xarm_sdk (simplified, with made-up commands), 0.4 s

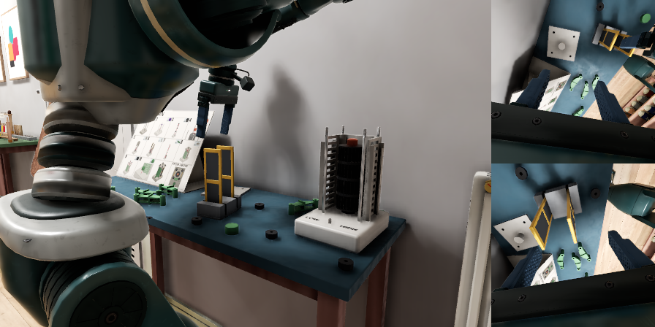R 297 112 225, -7 20 -98, -94 -33 0, 98. L 429 225 362, 0 0 -100, -93 -38 0, 66. Base. Camera -184 -521 285, 67 72 -18, 73 -68 0
right.set_servo_cartesian([297.2, 112.2, 225.0, -179.8, 12.1, -70.6])
right.set_gripper_position(759)
left.set_servo_cartesian([428.6, 225.1, 361.9, -179.8, -0.2, -67.7])
left.set_gripper_position(513)
base.move(0.0, 0.0, 0.0)

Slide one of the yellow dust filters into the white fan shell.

right.set_servo_cartesian([297.5, 112.0, 219.6, -179.8, 12.1, -70.5])
right.set_gripper_position(346)
left.set_servo_cartesian([428.5, 225.0, 361.8, -179.8, -0.1, -67.6])
base.move(-0.1, 0.2, 0.0)
